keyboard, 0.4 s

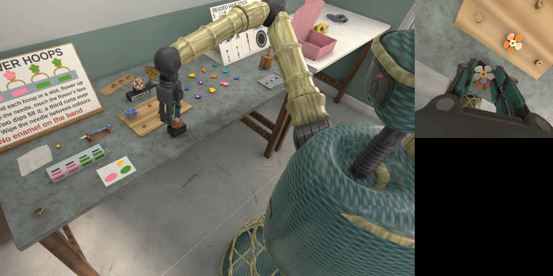R -98 624 700, -1 100 0, 47 0 88, 39. Base. Camera 706, 5 72 69, 100 -7 0

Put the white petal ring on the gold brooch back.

> d21 f10 s2 i1 x2
